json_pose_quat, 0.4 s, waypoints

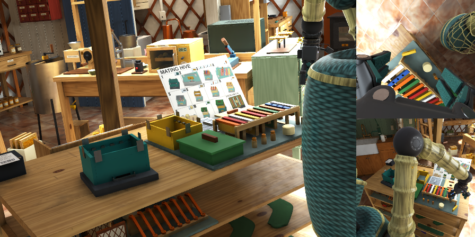R 533 -507 209, 6 5 -100, -41 91 2, 112. Base. Camera -507 1117 654, 72 -63 -28, -68 -73 -10
{"arm": {"position": [0.533, -0.507, 0.209], "rotation": [0.034, -0.208, 0.977, 0.020], "gripper": 0.112}, "base": [0.000, 0.000, 0.000]}

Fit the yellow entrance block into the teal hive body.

{"arm": {"position": [0.519, -0.532, 0.139], "rotation": [0.069, -0.433, 0.898, 0.040]}}
